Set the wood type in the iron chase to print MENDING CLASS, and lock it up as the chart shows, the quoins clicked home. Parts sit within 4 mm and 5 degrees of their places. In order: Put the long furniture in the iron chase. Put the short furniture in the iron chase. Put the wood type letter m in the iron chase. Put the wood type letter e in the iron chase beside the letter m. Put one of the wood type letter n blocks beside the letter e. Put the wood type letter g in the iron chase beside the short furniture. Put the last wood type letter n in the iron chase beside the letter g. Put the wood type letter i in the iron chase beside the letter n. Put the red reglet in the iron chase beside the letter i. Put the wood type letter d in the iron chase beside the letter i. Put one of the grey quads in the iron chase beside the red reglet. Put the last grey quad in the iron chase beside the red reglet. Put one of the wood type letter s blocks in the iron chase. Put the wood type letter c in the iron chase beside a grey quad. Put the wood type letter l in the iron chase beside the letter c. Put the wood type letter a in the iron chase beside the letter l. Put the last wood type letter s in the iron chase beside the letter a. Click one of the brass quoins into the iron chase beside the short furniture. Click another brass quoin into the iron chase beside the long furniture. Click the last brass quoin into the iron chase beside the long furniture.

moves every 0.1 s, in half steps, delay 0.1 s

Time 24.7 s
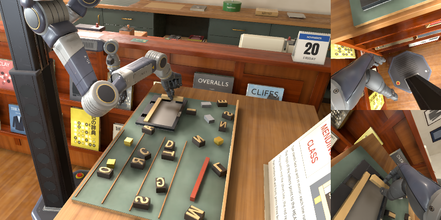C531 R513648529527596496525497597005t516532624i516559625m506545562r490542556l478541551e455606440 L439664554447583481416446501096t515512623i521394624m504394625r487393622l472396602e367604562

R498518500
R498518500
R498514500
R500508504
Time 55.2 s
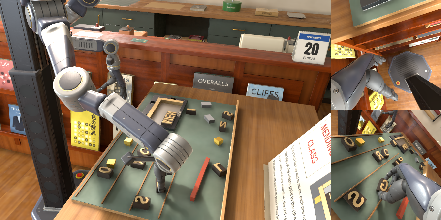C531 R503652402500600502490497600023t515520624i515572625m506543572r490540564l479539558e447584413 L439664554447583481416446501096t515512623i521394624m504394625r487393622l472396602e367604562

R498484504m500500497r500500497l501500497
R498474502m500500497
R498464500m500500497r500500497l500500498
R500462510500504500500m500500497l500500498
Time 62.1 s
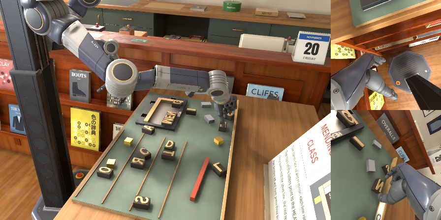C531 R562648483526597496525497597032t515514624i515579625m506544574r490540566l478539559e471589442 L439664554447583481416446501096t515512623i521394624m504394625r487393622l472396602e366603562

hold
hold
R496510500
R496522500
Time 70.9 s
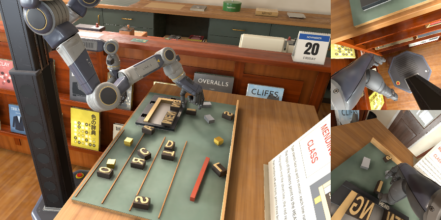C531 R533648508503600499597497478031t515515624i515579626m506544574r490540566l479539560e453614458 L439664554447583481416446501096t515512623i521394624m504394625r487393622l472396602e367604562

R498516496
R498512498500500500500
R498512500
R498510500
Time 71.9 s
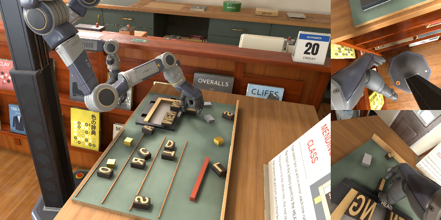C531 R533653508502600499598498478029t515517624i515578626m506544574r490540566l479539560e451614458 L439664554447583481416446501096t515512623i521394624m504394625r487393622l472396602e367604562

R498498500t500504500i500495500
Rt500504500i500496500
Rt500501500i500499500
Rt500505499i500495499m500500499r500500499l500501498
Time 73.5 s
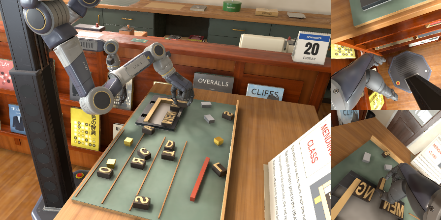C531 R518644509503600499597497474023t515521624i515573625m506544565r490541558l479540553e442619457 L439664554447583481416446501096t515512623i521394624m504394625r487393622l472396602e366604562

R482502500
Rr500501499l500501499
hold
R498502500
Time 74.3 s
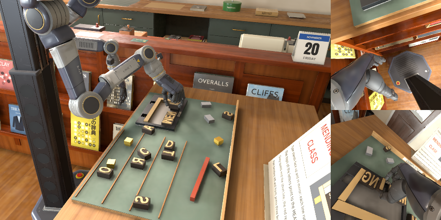C531 R514648509503600505596499472023t515521624i515573625m506545563r490542556l478542551e435622458 L439664554447583481416446501096t515512623i521394624m504394625r487393622l472396602e367604562

R502516504
R504508506
R504502504
hold
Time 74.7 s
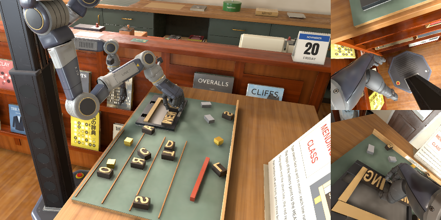C531 R515652509504600505596498472023t515521624i515573625m506545563r490542556l478542551e435622458 L439664554447583481416446501096t515512623i521394624m504394625r487393622l472396602e367604562

hold
R498500500t501508499i501492499
Rt500503500i500497500
Rt500499500i500501500
R498498500t500498500i500502500
R498484500t500497500i500504500
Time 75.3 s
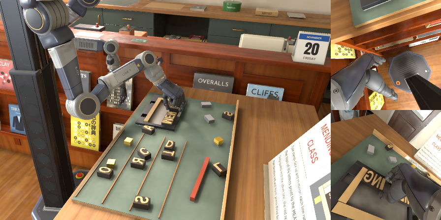C531 R515652509504600505596498472025t514519624i515574625m506545563r490542556l478542551e435622458 L439664554447583481416446501096t515512623i521394624m504394625r487393622l472396602e367604562

R498470498
R502466484t500497500i500502500m500500501r500500501l500500501
R505472466m500499505r500500503l501498503e500496486
R513480434500502500500m500499506r500499504l501498505e484502480
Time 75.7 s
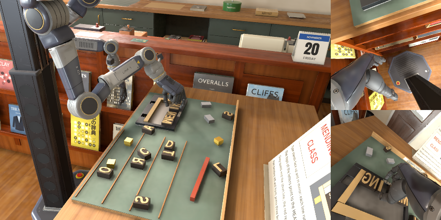C531 R515646507504600505596498472030t514517624i515577625m506545563r490542556l478542551e436621456 L439664554447583481416446501096t515512623i521394624m504394625r487393622l472396602e367604562

R519486404498502500500t501499500m500500506r500498507l500499503e468506481
R520490390498502500500m500500506r500500504l500500502e466506481
R522490386498502500500i500501500m500500505r500500504l501498503e472502480
R522494386498502500500m500499504r500500502l501498503e478500482
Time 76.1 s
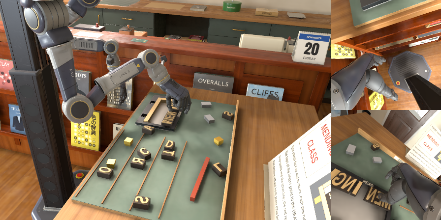C531 R520643486504600504596498471030t515516624i515578625m506544571r490541563l478540555e430622452 L439664554447583481416446501096t515512623i521394624m504394625r487393622l472396602e367604562

R522496388496502500500r500499503e486496480
R522498386496504500500l500500501e494494474
R522498386l500501501
R522500386498502500500
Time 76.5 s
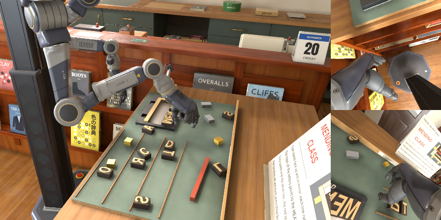C531 R525643460503600502595498469030t515516624i515578625m506543574r490540566l479538558e428621447 L439664554447583481416446501096t515512623i521394624m504394625r487393622l472396602e367604562

R522500386498502500500l500501501
R522502388498504500500
R522504388496504500500e511476458
R522506390e513474456
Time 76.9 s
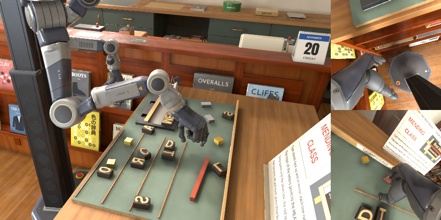C531 R530644435502600501594498467030t515515624i515578625m506543574r490540566l479539559e430617438 L439664554447583481416446501096t515512623i521394624m504394625r487393622l472396602e367604562

R520508398498502498500e513476462
R513514426498502498500
R507516456
R502512482
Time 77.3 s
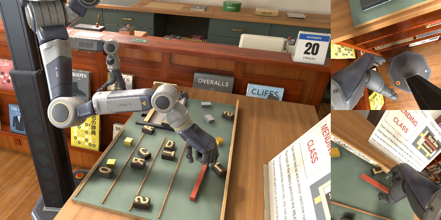C531 R534647415503600500594498466030t515515624i515578625m506543574r490540566l479539559e432613432 L439664554447583481416446501096t515512623i521394624m504394625r487393622l472396602e367604562

R500502496
hold
hold
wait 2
R498498504
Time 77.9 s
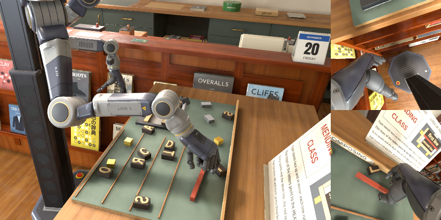C531 R534648413503600499594497466030t515515624i515578625m506543574r490540566l479539559e432613432 L439664554447583481416446501096t515512623i521394624m504394625r487393622l472396602e367604562

R498496506
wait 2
R498498502
hold
R498506502t500508500i500492500
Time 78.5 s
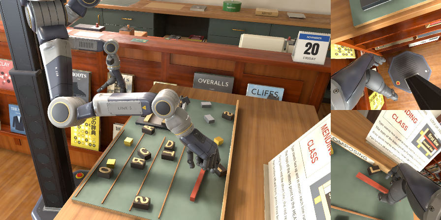C531 R534647414503600499594497466030t515515624i515578625m506543574r490540566l479539559e432613433 L439664554447583481416446501096t515512623i521394624m504394625r487393622l472396602e367604562

R496522502498500500500t500512500i500488500
R496530502t500512500i500488500
R498526502t500502500i501498500
R498516502t500506499i501494499m500500498r500500498l500500498
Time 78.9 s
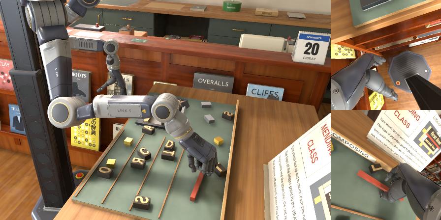C531 R534652414503600499594497466014t515527624i515567625m506543574r490540566l479539559e432614434 L439664554447583481416446501096t515512623i521394624m504394625r487393622l472396602e367604562

Rt500499500i500499500m500500501r500500501l501500500
Rt500504499i500495499m500501500r500500499
R498498502500502500500t500501501i500500501m500500501r500500501l500500501
Rt500502500i500498500
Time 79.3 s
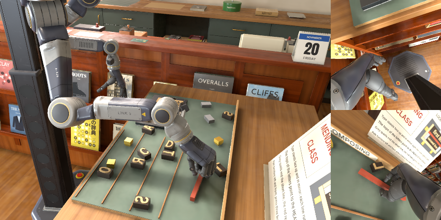C531 R534654414503600499594497466011t515528624i515565625m507543574r490540566l479539559e431614435 L439664554447583481416446501096t515512623i521394624m504394625r487393622l472396602e367604562

Rt500500501i500500501
Rt500505500i500495500
hold
Rt500505500i500494500
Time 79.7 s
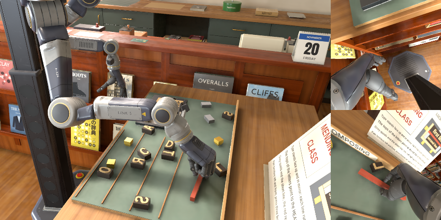C531 R534654414503600499594497465005t515532625i516561626m507543574r490540566l478539559e431614435 L439664554447583481416446501096t515512623i521394624m504394625r487393622l472396602e367604562

Rt500505500i501495500
Rt500504500i501495500
Rt500502499i501497499
Rt500506497i501493497m500500499r500500499l500500499
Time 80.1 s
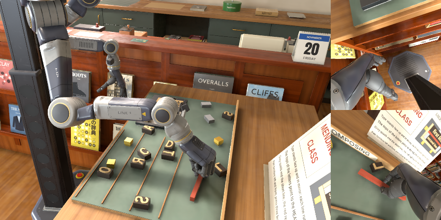C531 R534654414503600499594497465002t515534625i516559626m507543574r490540566l478539559e431614435 L439664554447583481416446501096t515512623i521394624m504394625r487393622l472396602e367604562

Rt501510496i502489496m500500497r500500497l501500497
R500492502t501512496i501489496
R498484502m500500497r500500497
R498468500m500500497r500500497l501500498
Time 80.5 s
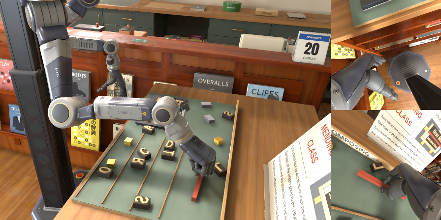C531 R534653414503600499594497465001t515535624i516558625m507543571r490540563l479539557e432614434 L439664554447583481416446501096t515512623i521394624m504394625r487393622l472396602e367604562

R498450500m500500497l501500498
R496448510m500500497r500500497l500500498
R490460524m500500497r500500497l500500498
R483474550500498502500e492506506
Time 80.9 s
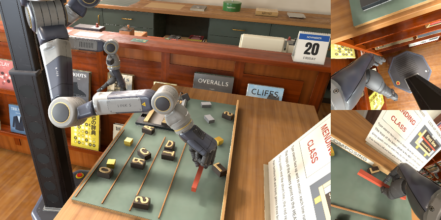C531 R533643416503600499594497465001t515535624i516558625m507544567r490540560l479539554e432613433 L439664554447583481416446501096t515512623i521394624m504394625r487393622l472396602e367604562

R473482582500496502500m500500497r500501497l500501498e484516520
R466486603500496500500e479526536
R464490613e479526542
R464492615500496500500t502511497m500501498r499501499l500501499
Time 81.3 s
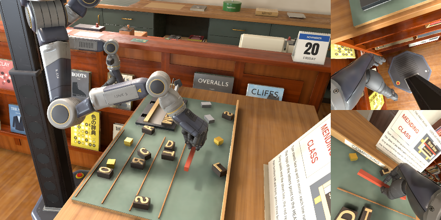C531 R527640437503600499594497467001t515535624i516558625m507544565r490541557l479540552e428618440 L439664554447583481416446501096t515512623i521394624m504394625r487393622l472396602e367604562

R464494615
R464496613500496502500
R462498613r500502499l500501499
R462500613500496500500e494510528
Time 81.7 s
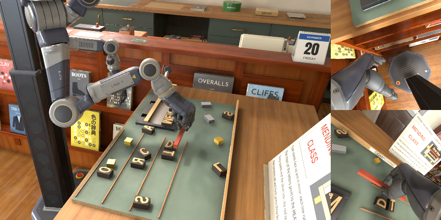C531 R519639462502600499595497470001t516535624i516558625m507545563r490542556l478541551e425622450 L439664554447583481416446501096t515512623i521394624m504394625r487393622l472396602e367604562

R462500615
R462502613500496500500
R464504613
R464506611500496502500
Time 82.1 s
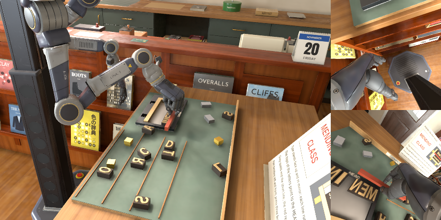C531 R511640487503600499596497472001t516535624i516558625m507545563r490543556l478542551e426624455 L439664554447583481416446501096t515512623i521394624m504394625r487393622l472396602e367604562

R464508607
R469512588e534494507
R479518560502498500500e520496506
R489516532
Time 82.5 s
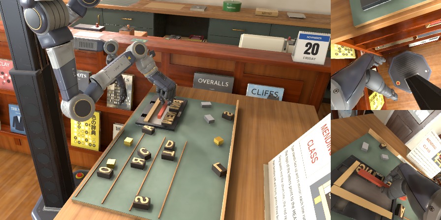C531 R505643506502600498597497474001t516535624i516558625m507545563r490543556l478542551e432623457 L439664554447583481416446501096t515512623i521394624m504394625r487393622l472396602e367604562

hold
hold
hold
hold
